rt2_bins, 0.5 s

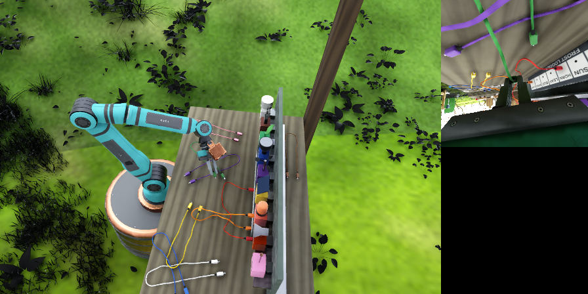R 438 -54 908, 42 -63 -66, 83 55 0, 13. Base. Camera 662 -924 2198, -14 62 -77, 97 23 2

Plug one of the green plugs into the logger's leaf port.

0 105 97 197 173 158 174 255 128 128 128
